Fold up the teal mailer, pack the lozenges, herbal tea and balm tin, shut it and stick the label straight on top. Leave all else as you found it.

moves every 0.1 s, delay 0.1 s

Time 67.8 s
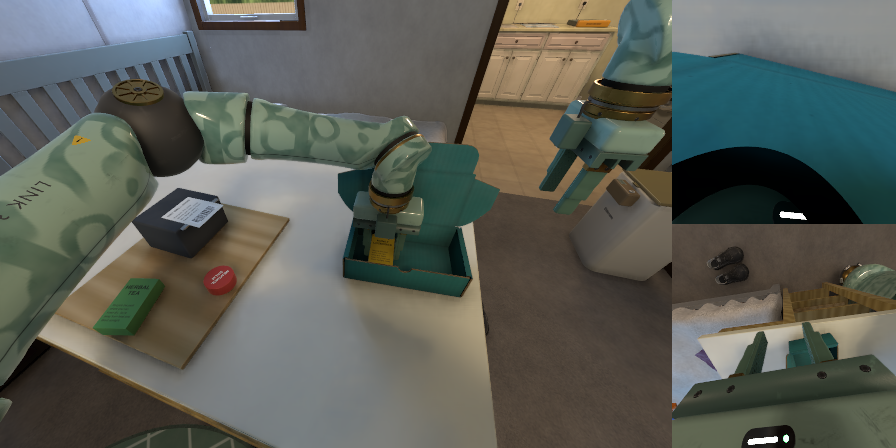C542 R587558327500600500476500403050e603509257 L523595330501600500597499477046e449524312 E514542

L498501498500500500513
hold
hold
L497501499
L497495499
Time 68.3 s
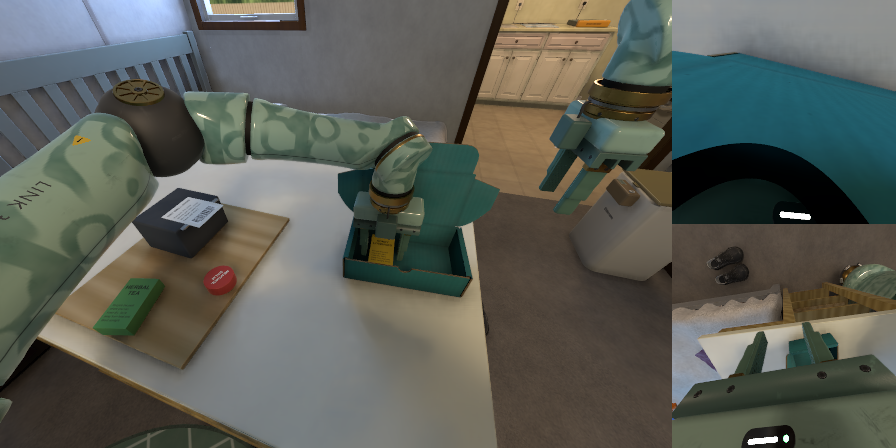C542 R587558327500600500476500403050e603509257 L524595330500600500597499477059e449525312 E514542

L497484498
L494472495500499500500
L489463493500497500500
L475465491500493500500
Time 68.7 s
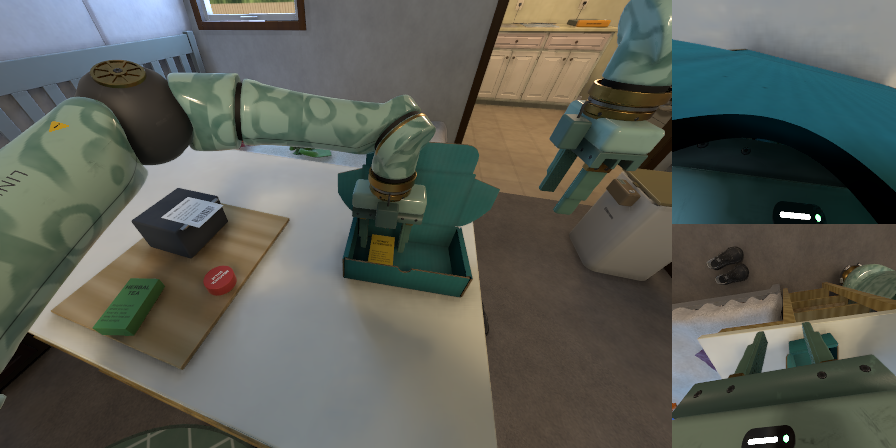C542 R587558327500600500476500403050e603509257 L522586329501600500597499478059e447521312 E514542

L456477487500487500500
L441489485500482500518
L433495484500479500500
L430498484499480501500
